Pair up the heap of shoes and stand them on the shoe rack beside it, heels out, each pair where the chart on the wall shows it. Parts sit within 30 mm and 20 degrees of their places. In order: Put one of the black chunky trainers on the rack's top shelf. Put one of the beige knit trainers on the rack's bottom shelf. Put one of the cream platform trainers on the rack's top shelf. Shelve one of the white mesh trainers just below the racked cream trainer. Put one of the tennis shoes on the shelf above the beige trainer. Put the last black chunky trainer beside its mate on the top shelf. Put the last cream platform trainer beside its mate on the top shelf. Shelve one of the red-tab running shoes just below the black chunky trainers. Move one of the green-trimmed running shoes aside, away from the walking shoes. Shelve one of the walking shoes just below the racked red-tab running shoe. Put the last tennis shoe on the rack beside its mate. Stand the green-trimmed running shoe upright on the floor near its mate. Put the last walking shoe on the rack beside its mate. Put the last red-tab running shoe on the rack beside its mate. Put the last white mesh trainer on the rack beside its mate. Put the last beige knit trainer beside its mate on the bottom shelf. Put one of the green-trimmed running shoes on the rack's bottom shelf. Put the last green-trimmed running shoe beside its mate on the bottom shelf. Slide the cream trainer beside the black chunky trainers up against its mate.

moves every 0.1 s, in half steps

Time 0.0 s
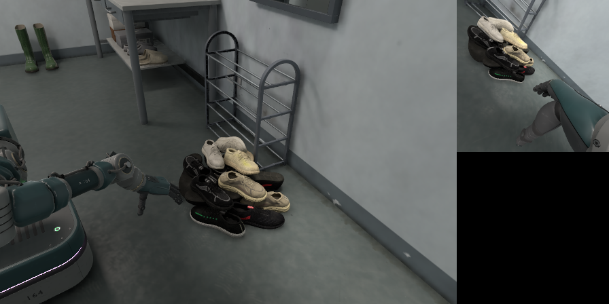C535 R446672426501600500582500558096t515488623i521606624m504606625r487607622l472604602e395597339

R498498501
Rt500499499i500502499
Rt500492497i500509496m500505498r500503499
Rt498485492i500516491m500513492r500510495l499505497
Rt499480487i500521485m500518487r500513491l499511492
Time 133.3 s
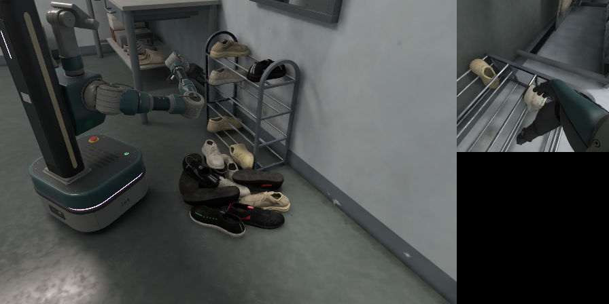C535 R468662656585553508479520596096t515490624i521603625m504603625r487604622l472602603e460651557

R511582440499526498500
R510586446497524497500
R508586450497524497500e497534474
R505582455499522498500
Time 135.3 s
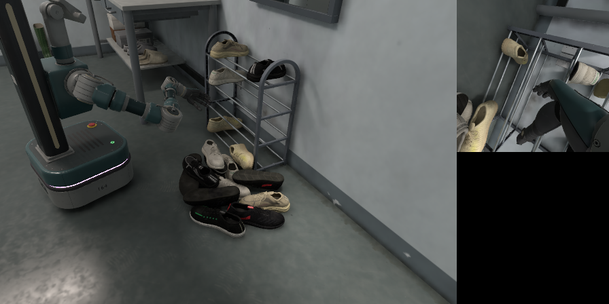C535 R469691636577551461533522592096t515490624i521603625m504603625r487604622l472602603e435665552

B521564440
B520561443
B518556448
B516550454
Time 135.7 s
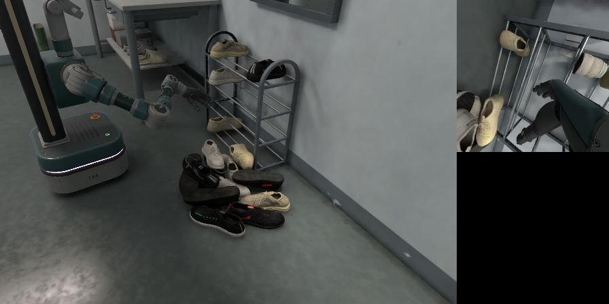C535 R468691635569551449548522585096t515490624i521603625m504603625r487604622l472602603e421665558

B513542461
B510534469
B507523479
B504512489
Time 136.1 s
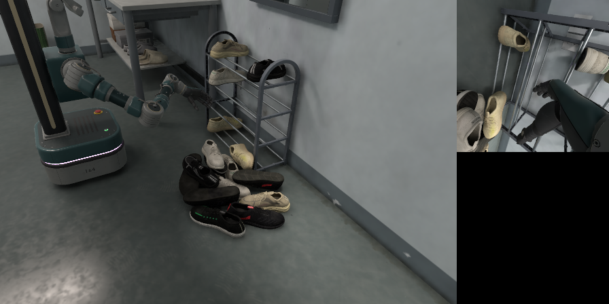C535 R468691635565551443554522581096t515490624i521603625m504603625r487604622l472602603e413665562

hold
hold
hold
hold
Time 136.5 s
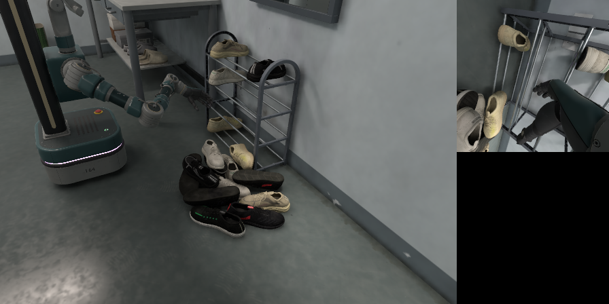C535 R468691634565551443555521581096t515490624i521603625m504603625r487604622l472602603e413665562

hold
R509538480497526500500
R521578460495552497500
R524608447493562498500
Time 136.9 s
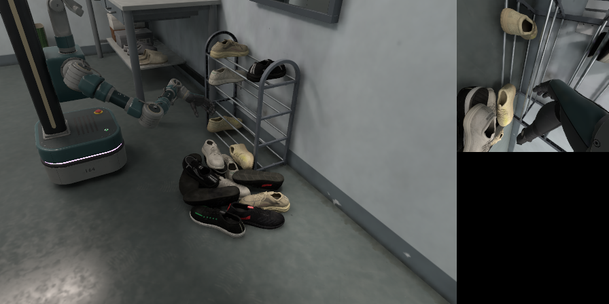C535 R471702628550549428572523565096t515490624i521603625m504603625r487604622l472602603e411668567

R525608441493562495500
R522602436493560495500
R517584438495552497500
R509550460496532498500
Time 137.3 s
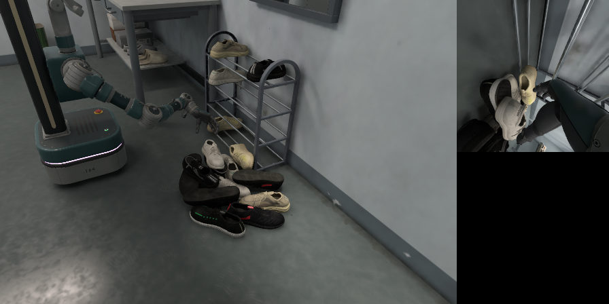C535 R474721615518545412592524531096t515490624i521603625m504603625r487604622l472602603e407676578

hold
R499500498
hold
R501502494
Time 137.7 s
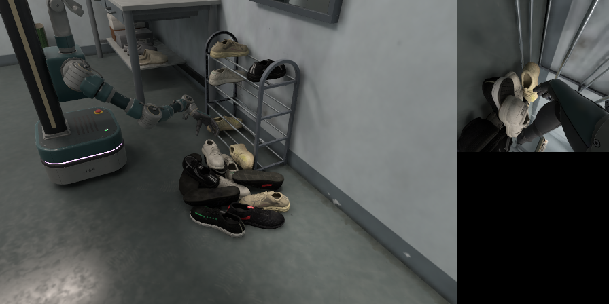C535 R474722614517544412593523529096t515490624i521603625m504603625r487604622l472602603e406676579

R505514478503500497500e501500479
R510528456506500495500
R511530450506500495500
R509524460
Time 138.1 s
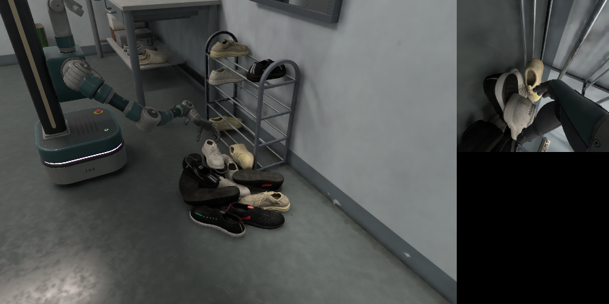C535 R476727606518547413593520530096t515490624i521603625m504603625r487604622l472602603e406677572

R506518469
R506514472500500497500
R505512478
R505512478
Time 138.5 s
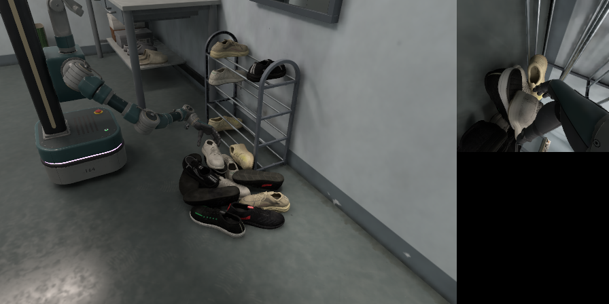C535 R477731601518547414594519530096t515490624i521603625m504603625r487604622l472602603e405678568

R505512478
R504510479
R504510479
R504510479
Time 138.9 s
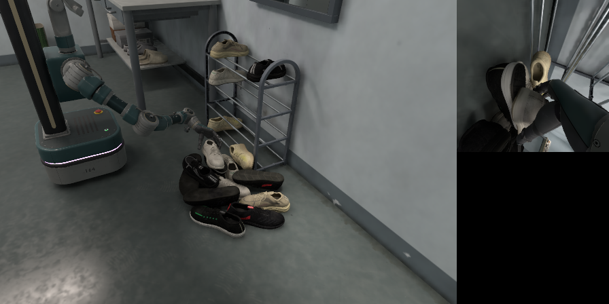C535 R478733597518547414594519530096t515490624i521603625m504603625r487604622l472602603e404679565

R501506486
hold
hold
Rt502508501i500499500m500493500r500493500l500494503
Rt503518501i501492502m500481500r500483502l499486506
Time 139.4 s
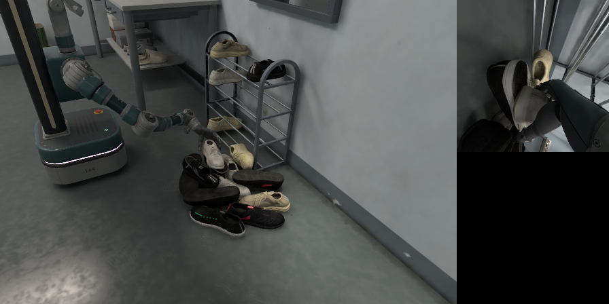C535 R478734595518547414594519530094t515493624i521603625m504601626r487602622l472601604e404679564

Rt504528501i501481503r499481502l496483506
Rt503526500i501481503m500485501r500481500l498485504
Rt503520499i500481501m500487501r501482498l500490502
Rt504533495i499481500m500486500r501482498l502492500
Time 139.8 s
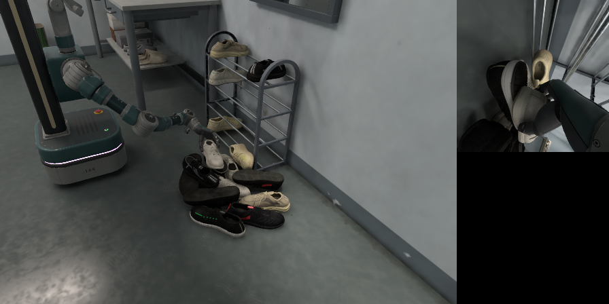C535 R478734595519547414594519530061t521507626i522585628m503583627r487581623l470580611e404679564

Rt502536494i499481499m500489499r501482497
Rt499537494i499481499m500493499r501482496l501495499
Rt496537494i500481499r501483496l501494499
Rt494537494i500482499l501495499
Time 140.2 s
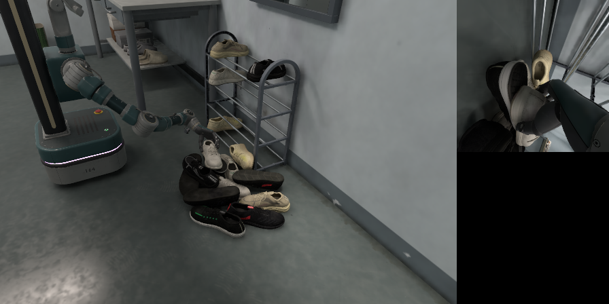C535 R478734595519547414593519530060t524507626i521584628m503581627r486577623l472572610e404679564

R500498500
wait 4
R502498499
hold
hold
hold
R494478515
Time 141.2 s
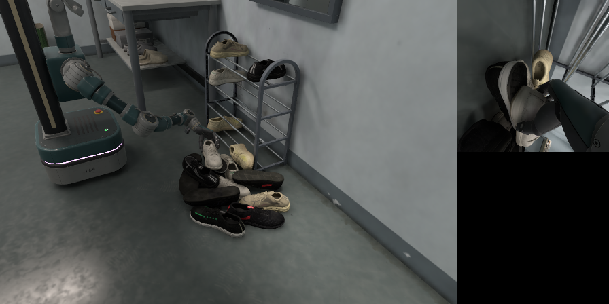C535 R478734595518547414594519530060t524507626i521584628m503581627r485577623l472571609e404679564

R488458530
R489440537
R491432530
R494420521e520474499
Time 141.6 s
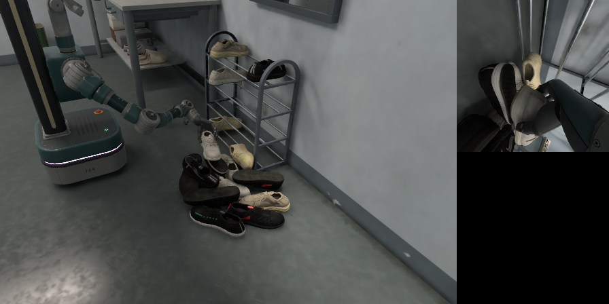C535 R476721602519547414593518530060t524507626i521584628m503581627r485577623l472571609e406677566

R496418511e521470494
R498444504
hold
hold
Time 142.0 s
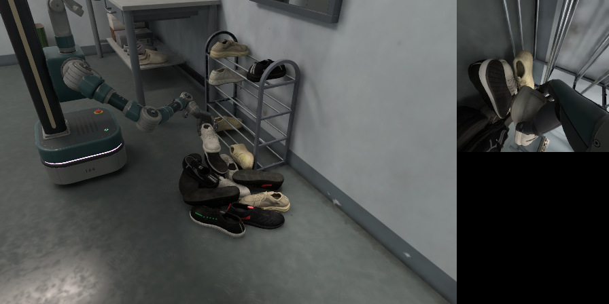C535 R476713603518547414593519530060t524507626i521584628m503581627r485577623l472571609e409672564

hold
R496478508501482486500
R490460513504462473500
R478454520506450469500
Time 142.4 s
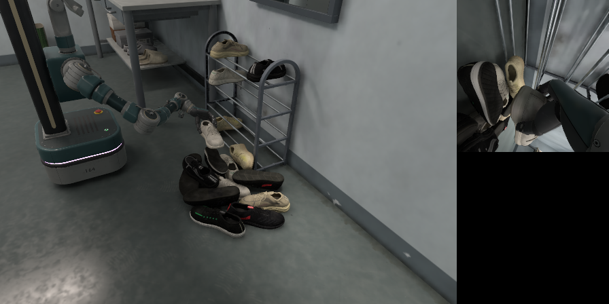C535 R475707605539546420588507547060t524507626i521584628m503581627r485577623l472571609e408672558

R466460528506448472500
R452464536503446475500
R440468541502446477500
R430472547502444480500
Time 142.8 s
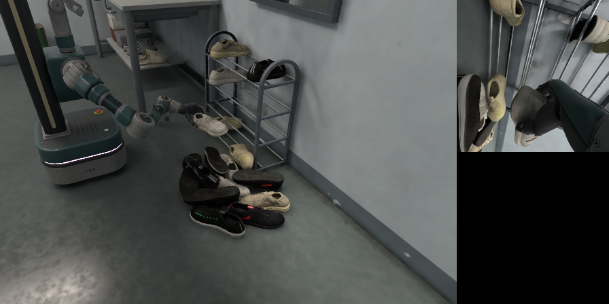C535 R466700614574538444563491577060t524507626i521584628m503581627r485577623l472571609e405670543

R422476553499442483500e489482452
R416482558497442487500e493482462
R412486563497442490500e493486469
R409492566492440493500e494488477
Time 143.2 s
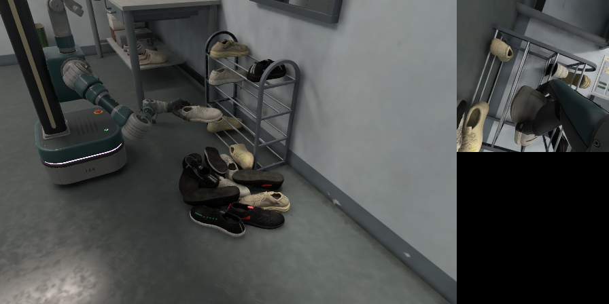C535 R449697628593530480524489596060t524507626i521584628m503581627r485576623l472571609e403666535

R409498566490440498500e497486484
R415504566487442503500e504484492
R425510566484442505500e512480498
R439514562482444509500e519472505
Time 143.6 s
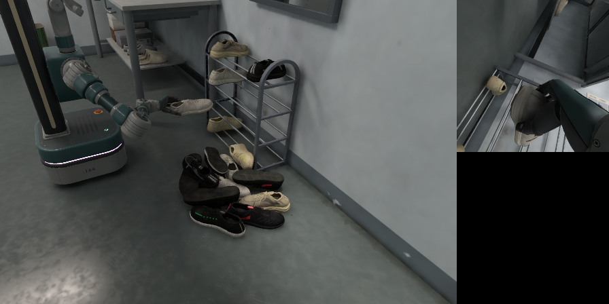C535 R431699643593533517482499598060t524507626i521584628m503581627r485576623l472571609e404663533

R456520556479446515500e527460511
R481524549477448519500e535444518
R499526540477454519500e540432527
R508514522484472513500e528450519
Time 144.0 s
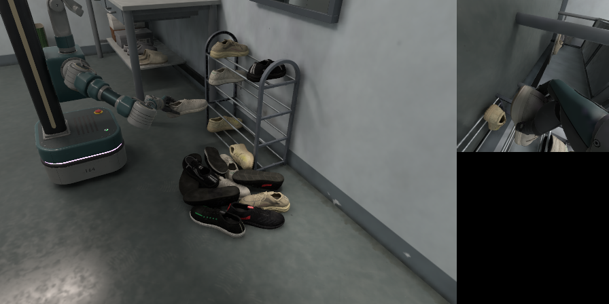C535 R427704653577549540450509586060t524507626i521584628m503581627r485577623l472571609e410653537

R508502509e512478508
R503498503500498503500
hold
R500498500
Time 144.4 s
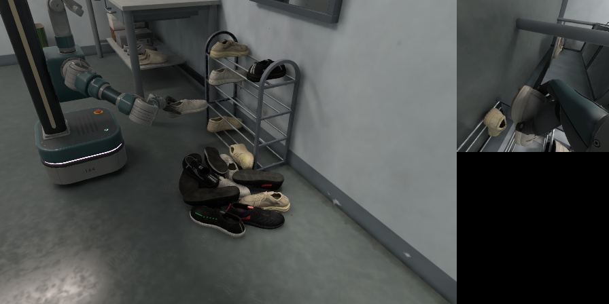C535 R427704654575551542448508585060t524507626i521584628m503581627r485577623l472571609e412650538

R505498503500500497500
R532498518
R560500533499498496500
R581500543498498494500
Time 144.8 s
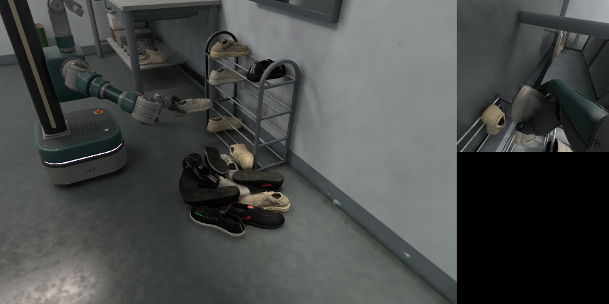C535 R436705658576550542447510584060t524507626i521584628m503581627r485577623l472570609e414649542

R586500546498496494500
R586500546
R586500546
R585498547499500498500
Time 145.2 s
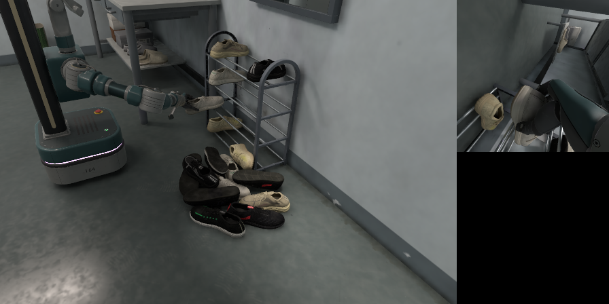C535 R455705668576549543446511584060t524507626i521584628m503581627r485577623l472570609e419644554

R583498546
R579498544
R575500542
R570498539
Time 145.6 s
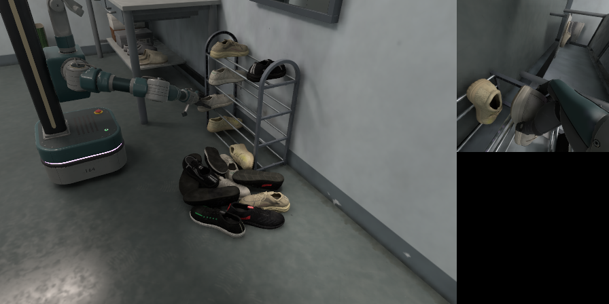C535 R471705677576549542446511583060t524507626i521584628m503581627r485577623l472570609e422639570

R562498535
R554498528
R547498526
R539500523
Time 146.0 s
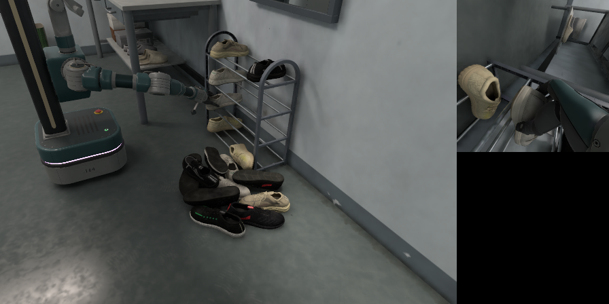C535 R482706683576549543446511583060t524507626i521584628m503581627r485577623l472570609e421637584

R532502520
R519510511497502503500
R508514504497502505500
R501510502497500503500
